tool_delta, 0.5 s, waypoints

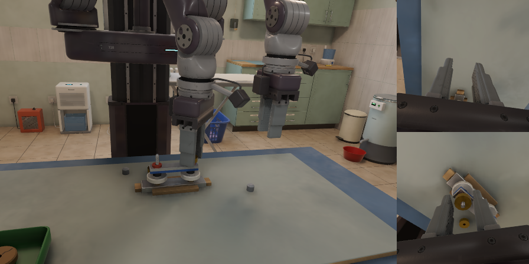R 0 230 497, 0 100 0, -34 0 -94, 33. L 166 187 563, 0 100 0, 27 0 -96, 33. Base. Camera 308, 2 34 94, 100 -6 0

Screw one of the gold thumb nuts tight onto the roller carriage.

R499500500500500367499 B500500500
